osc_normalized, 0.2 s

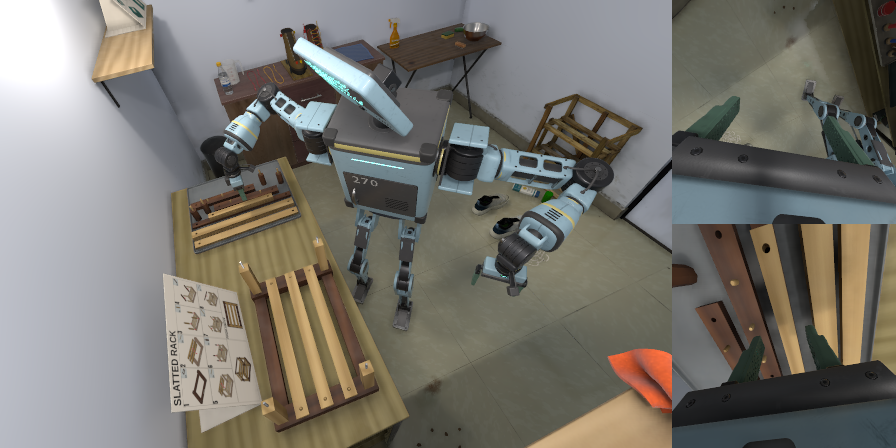R 115 -646 105, 0 0 -100, 73 68 0, 55. L 260 434 136, 0 0 -100, 0 -100 0, 110. Base. Camera 862 223 1084, -56 -31 -77, -37 92 -9

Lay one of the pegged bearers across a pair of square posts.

[0.000, 0.000, 0.000, 0.000, 0.000, 0.000, 0.00, 0.000, 0.000, 0.000, 0.000, 0.000, 0.000, -1.00, -0.154, -0.148, 0.003]
